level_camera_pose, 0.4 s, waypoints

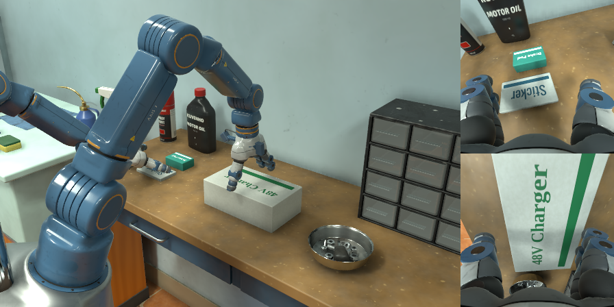R 47 556 1118, 6 100 6, 68 -8 73, 115, tips 0 -72 116, 16 70 117, -15 70 117. L -252 607 1322, 63 48 61, 65 9 -75, 115, tips 0 72 116, 15 -71 117, -15 -71 117. Camera 1606, 0 41 91, 100 1 0
R512639529506600506568492573115t500500500i500500500m500500500 L437652581563548561565509425115t500500500i500500500m500500500

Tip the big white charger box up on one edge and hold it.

R510639531506600506566491575115m500500501 L437652580563549561565509425115
